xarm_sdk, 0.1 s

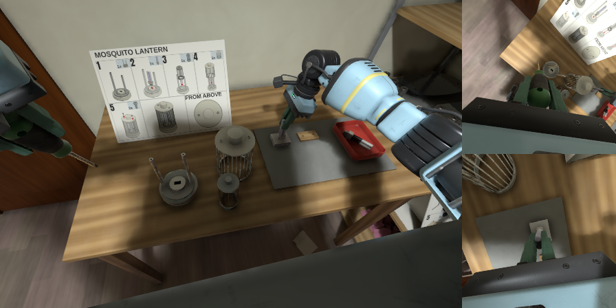R 628 -293 853, 1 27 -96, 100 -3 0, 10. L 403 190 1140, 35 4 -94, 45 -88 14, 32. Base. Head -12 52. Camera 172 -16 1339, 60 -13 -79, -21 -98 0
right.set_servo_cartesian([628.4, -292.5, 853.1, 179.9, -15.4, 88.4])
right.set_gripper_position(81)
left.set_servo_cartesian([403.3, 190.4, 1139.9, 171.7, -19.0, 30.0])
left.set_gripper_position(250)
base.move(0.0, 0.0, 0.0)
head.move(-12.0, 52.1)

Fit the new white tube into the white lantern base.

right.set_servo_cartesian([628.4, -292.5, 856.1, 179.9, -15.4, 88.5])
right.set_gripper_position(66)
left.set_servo_cartesian([403.2, 190.4, 1140.4, 171.7, -19.0, 30.0])
left.set_gripper_position(1)
base.move(-0.1, 0.0, 0.0)
